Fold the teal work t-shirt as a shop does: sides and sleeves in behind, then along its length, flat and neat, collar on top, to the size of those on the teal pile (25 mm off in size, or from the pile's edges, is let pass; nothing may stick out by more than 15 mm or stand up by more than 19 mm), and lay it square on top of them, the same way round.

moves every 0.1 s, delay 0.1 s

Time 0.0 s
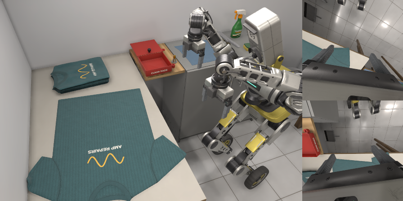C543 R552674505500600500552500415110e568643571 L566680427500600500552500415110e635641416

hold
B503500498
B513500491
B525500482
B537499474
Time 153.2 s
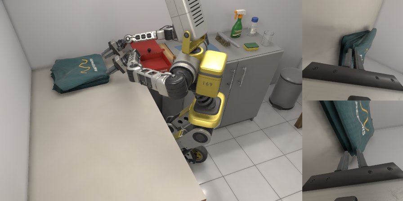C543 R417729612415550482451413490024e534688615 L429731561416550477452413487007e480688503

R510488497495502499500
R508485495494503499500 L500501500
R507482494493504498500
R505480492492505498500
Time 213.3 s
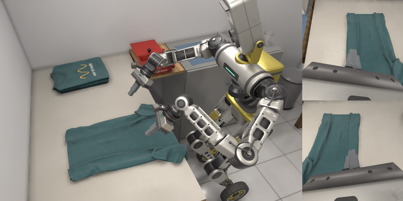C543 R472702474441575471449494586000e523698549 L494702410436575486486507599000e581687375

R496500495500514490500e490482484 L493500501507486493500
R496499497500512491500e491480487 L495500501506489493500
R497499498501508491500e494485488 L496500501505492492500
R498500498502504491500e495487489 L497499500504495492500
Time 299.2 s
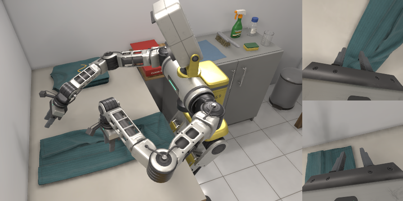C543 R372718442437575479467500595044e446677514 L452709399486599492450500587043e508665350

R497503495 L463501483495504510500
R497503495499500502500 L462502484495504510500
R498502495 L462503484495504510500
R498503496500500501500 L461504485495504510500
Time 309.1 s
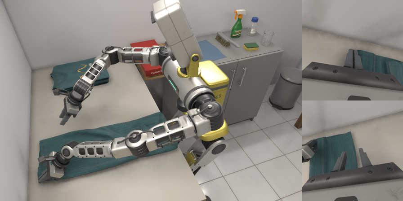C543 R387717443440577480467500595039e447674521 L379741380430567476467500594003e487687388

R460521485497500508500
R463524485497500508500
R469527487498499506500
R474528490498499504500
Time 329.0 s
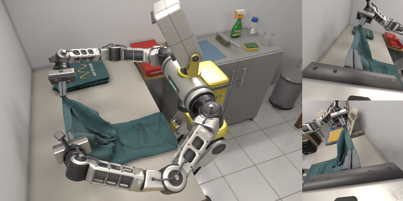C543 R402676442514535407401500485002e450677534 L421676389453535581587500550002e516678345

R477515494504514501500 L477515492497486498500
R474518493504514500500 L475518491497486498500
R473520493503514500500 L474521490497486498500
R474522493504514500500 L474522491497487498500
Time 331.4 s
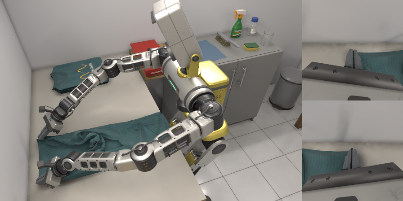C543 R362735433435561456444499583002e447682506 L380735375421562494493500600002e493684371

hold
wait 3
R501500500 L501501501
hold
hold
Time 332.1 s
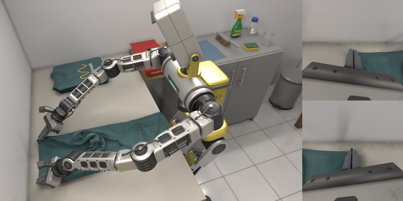C543 R363735433435561456444500583002e447682507 L381735375421562494493500600002e494684371

hold
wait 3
R499505501 L499505498
R498510502 L499510496
R497512501 L499512497
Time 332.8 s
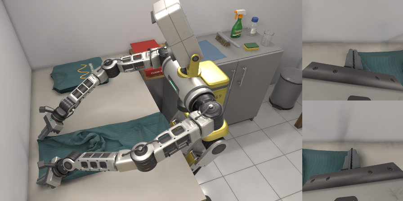C543 R363737433435561456444500583002e448683506 L381737375421562494493500600002e493686372

R497509501500500500522 L499509498500500500522
hold
R500501500
L500500500
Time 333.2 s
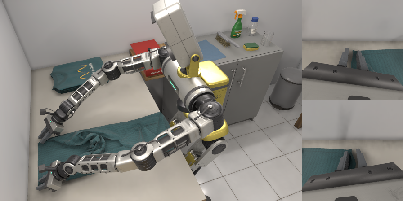C543 R362740433435561455444500583024e448685505 L380740374421562494493500600024e493687374

R500500500500500500505 L500500500500500500505
R500498500 L500498500
R500496500 L500496500
R500494500 L501494500
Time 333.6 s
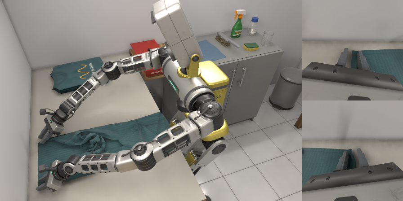C543 R362739433435561455444500583029e448684505 L380739374421562494493500600029e493686373

R501492501 L502492500
R503485503 L503485500
R505478504 L506478500e507483483
R510471505500499499500 L512471502500501500500
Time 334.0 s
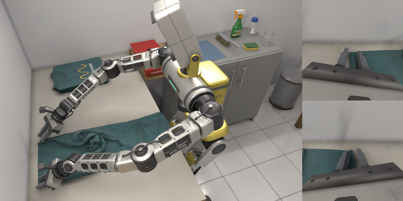C543 R363734434435561455444500583029e447681509 L381734374421562494493500600029e495682368

R515467507501498499500 L518466504500503499500
R522463511501496499500e499474531 L525462506500504498500
R528461513501495498503 L531461509500505498503
R533463514501494498500 L536463511501506498500
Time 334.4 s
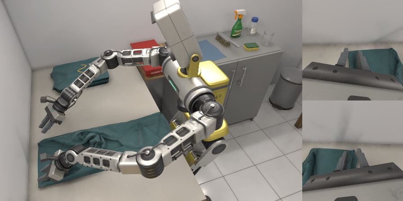C543 R371719438437563454440500580029e447670523 L391719376422563497497501600030e503672355

R537467514502493497500 L539467513501507497500
R540471515502493497500 L542471515500507496500
R543474515502492497500 L544474516500508496500
R545477515503491497500 L545477517500509496500
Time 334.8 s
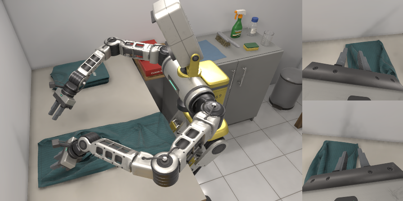C543 R387704444444566449433500574032e451664538 L409705382425566505507500600032e515664345

R546480515503490497504e514487529 L546481519500510496504e528486485
R548485514503490497500e515489527 L547485520499510496500e527487487
R548489513503490497500e515493525 L547488521499510496500e525491489
R545492511503490497500 L543491520500509496500
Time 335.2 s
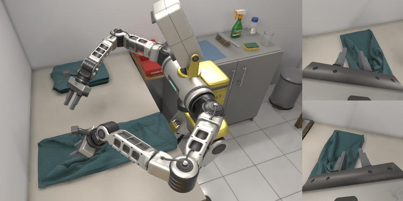C543 R408696451454570445423499563036e458659550 L429697390430570515521501598036e527659338

R540495510503491497500 L537494518500509496500
R532497508502493498500 L530497515499508496500
R525498505502495498503 L523499512499506497503
R517500503502496498500 L515499509500504498500
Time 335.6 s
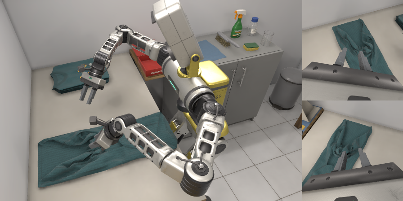C543 R424694455463573443416500554037e462659556 L445694397436573522533501595036e533659336

R510501501501497499500 L509500505
L504500502500501500500
R501500500
hold
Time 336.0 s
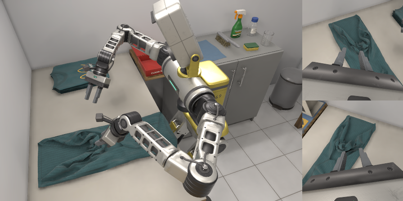C543 R428694455466574443414500551039e463659557 L448694399437574524535500594039e535659336

hold
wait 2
R496501498500501500500 L495501499500499500500
R490503496500503500500 L489503497500498500500
R480506493500505500500 L480506493500495500500
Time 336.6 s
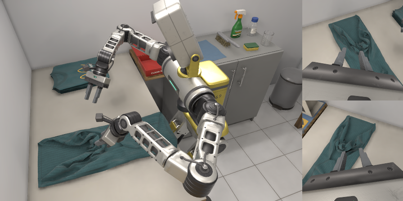C543 R427694455465574443415500552039e462659556 L447694399437574523535500594039e533659336

R471508490500507500500 L471508490500492500500e482499507
R464512486499509500500e486499478 L463512488500490500500e476500510
R459515484499512501500 L459514487500489501500e473505512
R458516484499513502500 L458517486500488502500e473507513
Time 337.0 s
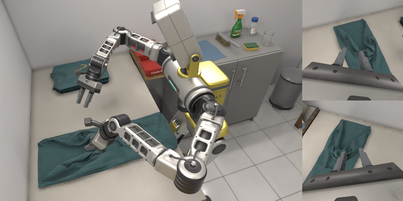C543 R413698450458574447422500562039e456659546 L433699394435574515522500597039e523660340

R460518485498513502500 L459518486501487503500e473507515
R464518488498512502500 L464517487500487503500
R470516490498511502500 L470516489500489502500
R479511492499508502500 L480511493500492502500
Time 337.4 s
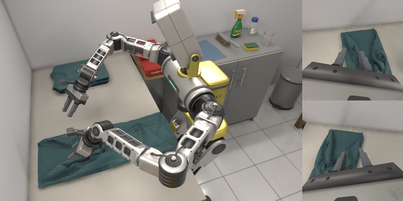C543 R396706444448572454434500576039e450662535 L416706389431572503504500600039e512663347

R488507495499505501500 L488507496500495502500
L495503498
R499500500
hold
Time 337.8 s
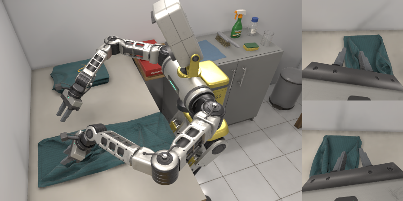C543 R392709442444571457439500580039e449664532 L411709387429571498498500600039e510665348

hold
R499501500501499500500 L498501500500501499500
R499502499501497499500 L496502501500503499500
R499504496502493498500 L492504503500505498500
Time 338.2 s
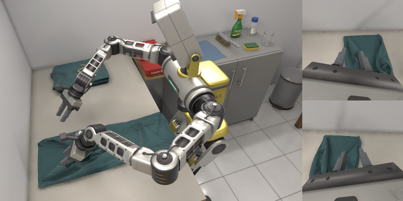C543 R392709442445572457438500578039e449664532 L411710387430571500500500600039e510665349

R500506494503490497500 L489506504500508497500
R499508492504488496500 L484510506500510496500
R498510490505486495500 L481512507500512496503
R498512488505484495500 L479514509499513496500
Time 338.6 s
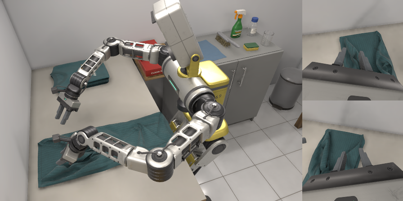C543 R391713438458577452425500566039e448665528 L404714390435575510515500599040e505667353

R499514487506484496503 L478517509499513496500
R498516486507484496500 L476521509498513496500
R498518485507484496500 L476524510498513496500
R499523484507484497500 L478528509498511496500
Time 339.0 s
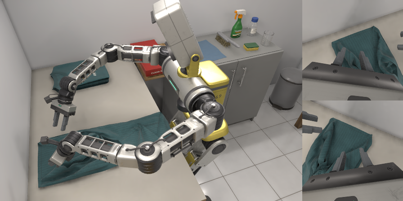C543 R390720432476584452411500546042e446669517 L394723394443580521534500594042e495673366

R499526483507485498500 L482530507498509497500
R500528485506488498500 L488529504499506498500
R500527489504492499500 L494525501499503499500
R500521495502496500500 L498517499
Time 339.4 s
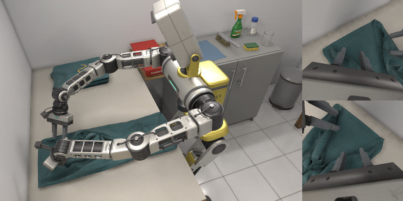C543 R390732426487589456404500529042e447675502 L388735397449582525543499590042e488680382

R500514499 L500510498
R500511502 L505508496
R500511503 L509508494
R500511504 L512506493
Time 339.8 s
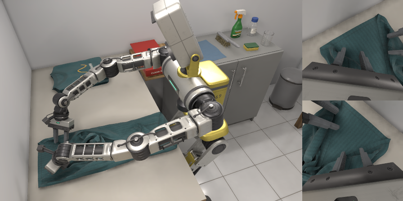C543 R390737426487589456404500528042e447678501 L390739395448582524543500590042e490683379

R501509504 L514503494
R501507504 L514502493500501500500
R501505503 L511502493
R500503503 L507502495
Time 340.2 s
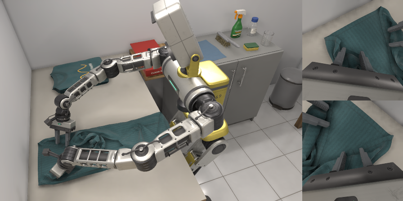C543 R391741428487589456404500528042e447680503 L396741392448582525544500590042e495683369

hold
R500500500500499500500
hold
hold
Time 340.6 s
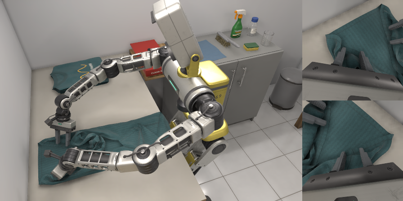C543 R391741428488589456404500527042e447680503 L396741392448582525544500590042e495683368

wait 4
R501499506 L505498498
R503498512 L510497495
R504497515 L513497493
R504498514 L514498494
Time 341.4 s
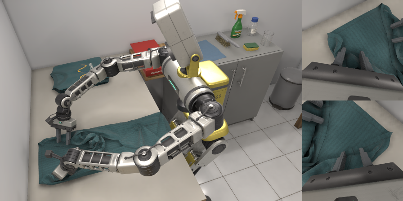C543 R392740431488589456404500527042e447679508 L399740390448582525544500590042e498682363

R504499513 L513498494
R503496511 L510496495
R502487506 L506487497
R500479500 L499479499
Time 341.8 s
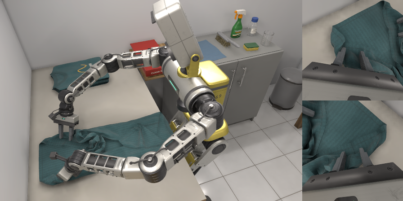C543 R393739437488589456404500527042e447677515 L404738388448582525544500590042e502680358

R497479490500498500500 L485480499500502500500
R496487481500496500500 L474487499500504500500
R496497481500496500500 L476497499500504500500
R498504486500497500500 L483504499500503500500
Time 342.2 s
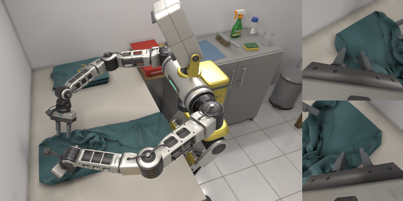C543 R392731431489589456403500523042e446675507 L397731388449582527547500588042e495679366

R498507489500497500500 L486507499500503500500
R497507490 L485507499
R498509492500498500500 L488509499500502500500
R500516497 L496516499
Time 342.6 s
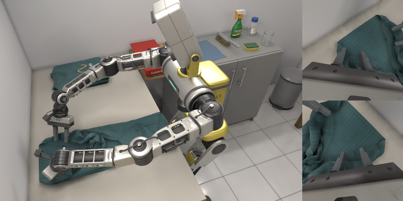C543 R391734426491589455402500520042e447678500 L391734387451582529551500586042e488680382

R500520502 L502521498
R501515503 L503516496
R501508502 L502508498
R500503502 L501503498
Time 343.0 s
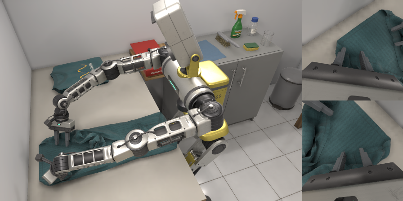C543 R391741427492589455402500519042e448681500 L391741387451582530552500586042e488683384

hold
hold
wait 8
R500499500500500500497 L500499500
R500494500 L500494500
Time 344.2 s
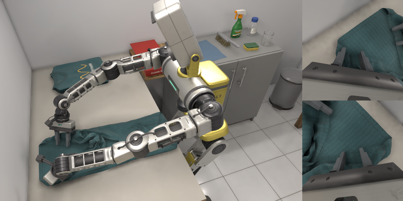C543 R391741427491589455402500519042e448681500 L391741387451582530551500586042e488683384

R501490500500500500496 L500489500500499500495
R504492501500501500500 L504491501499495500500
R508497502500503500500 L509496504500491500500
R510500502500503500500 L513501506501491500500
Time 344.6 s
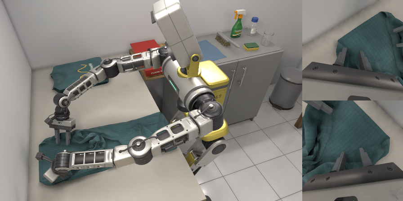C543 R393738428490589455402500521038e447679504 L393738387449582525545500589037e493682372

R509504502 L512505507501494500500
R507508502 L509509506500498500500
R504509501 L504509503
R501507500 L501507501
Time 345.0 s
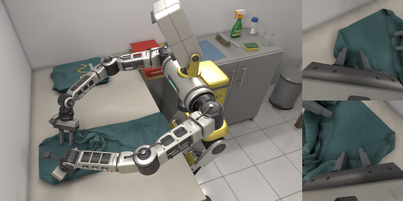C543 R396741428490589455402500522038e447680507 L397741389448582523540500592037e496683366

hold
R500501500500500500497
L500500500500500500497
R500500500500500500490 L500501500500500500490
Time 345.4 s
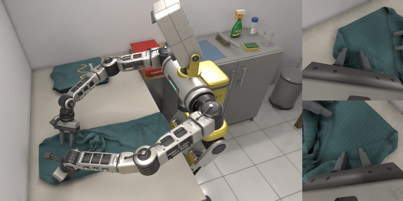C543 R396742428490589455402500522035e447680507 L397742389447582523540500592034e496683367

hold
hold
hold
R500500500500500500490 L500500500500500500490
R500500500500500500490 L500500500500500500490
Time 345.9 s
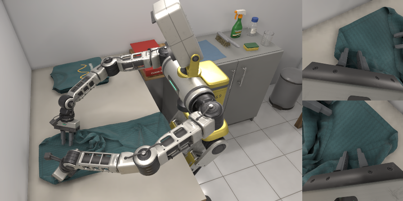C543 R396742428490589455402500522018e447680507 L397742389447582523540500592017e496683367

R500500500500500500503 L500500500500500500504
hold
R500500500500500500490 L500500500500500500490
R500500500500500500490 L500501500500500500490
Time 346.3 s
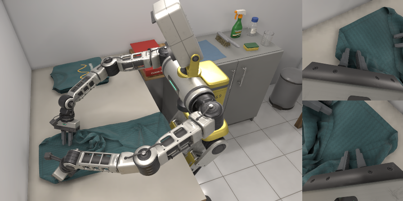C543 R396742428490589455402500522011e447680507 L397742389447582523540501592011e496683366

hold
hold
R500500500500500500496 L500500500500500499496
hold
hold
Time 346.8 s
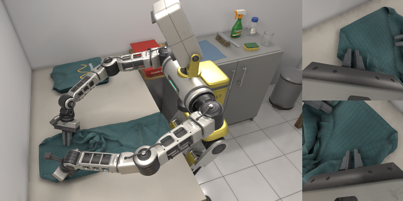C543 R396742428490589455402500522004e447680507 L397742389448582523540500592004e496683367

R500500500500500500504
R500500500500500500495 L500500501501500500495
hold
hold
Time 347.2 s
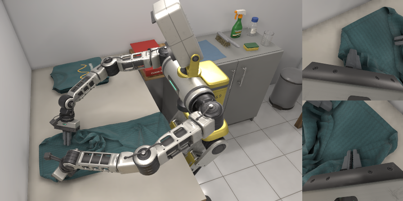C543 R396742428490589455402500522000e447680507 L397742389448582523540500592000e496683367

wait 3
R500499500 L500500500
R500494501 L501495499
R500488503500501500500 L503488499500500501500
R501481506498505500500e498487515 L506480497500497502500
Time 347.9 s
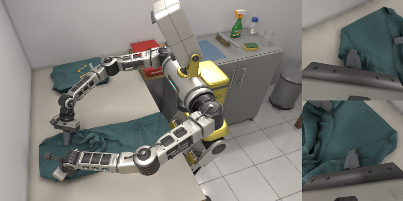C543 R396740429490589455402500522000e447679508 L397740389448582523540500592000e497682365

R502479508497508501500e498484521 L507478496501494503500
R501485506 L505485498
R500495502499502500500
L500500499500499500500
